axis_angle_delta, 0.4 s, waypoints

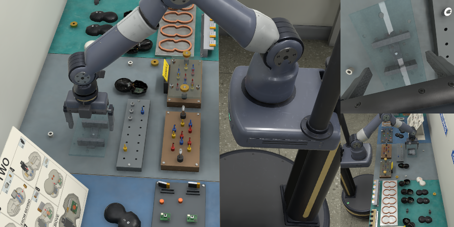R 586 129 858, 1 1 -100, -100 2 -1, 110. Base. Camera 313 1020 1902, 3 -67 -74, -100 -5 0

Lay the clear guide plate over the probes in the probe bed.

position: 0.0 -0.5 -0.9
base: 0.0 0.0 0.0
